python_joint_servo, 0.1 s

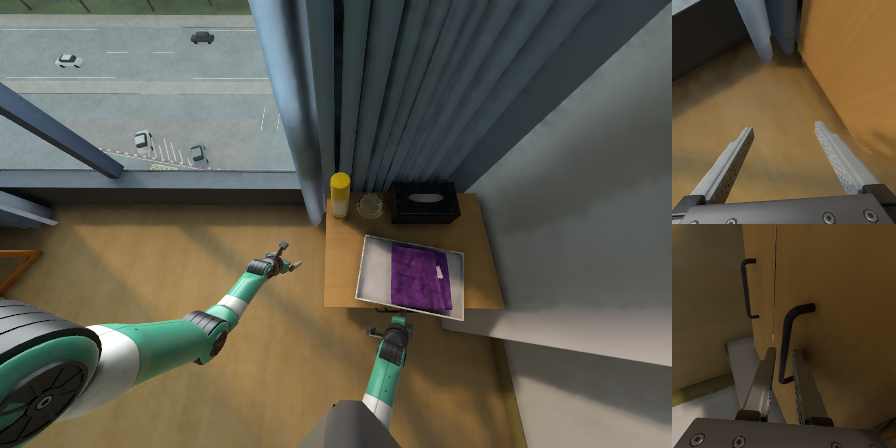R joints -14 14 41 -20 -20 80, 413 -129 64, 59 2 -81, 62 63 47, 20. L joints 29 -6 60 6 -31 168, 240 317 17, 37 14 -92, 35 -93 0, 80. Torso joints 29. Base. Camera 239 40 925, 25 26 -93, 72 -69 0
right.servo_j([-0.236, 0.242, 0.709, -0.344, -0.349, 1.402])
right.gripper.move(0.020)
left.servo_j([0.501, -0.108, 1.054, 0.097, -0.548, 2.931])
left.gripper.move(0.080)
torso.move(0.029)
base.move(0.000, 0.000, 0.000)

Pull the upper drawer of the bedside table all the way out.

right.servo_j([-0.236, 0.246, 0.701, -0.350, -0.343, 1.407])
right.gripper.move(0.003)
left.servo_j([0.500, -0.107, 1.053, 0.096, -0.547, 2.932])
